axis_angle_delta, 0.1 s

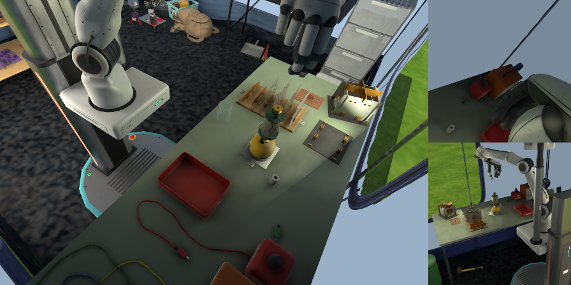R 631 157 393, 0 -2 -100, 36 -93 2, 42, tips 21 35 176, 34 98 178, 9 98 178, -14 57 94, -30 56 85. Base. Camera 697 -363 684, -27 54 -80, 84 54 7

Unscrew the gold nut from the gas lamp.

position: 0.2 0.7 0.0; rotation: 0.55 -0.06 0.83 1.4; thumb: 0.0 0.0 0.0; index: 0.0 0.0 0.0; middle: 0.0 0.0 0.0; little: 0.0 0.0 0.0
base: 0.0 0.0 0.0
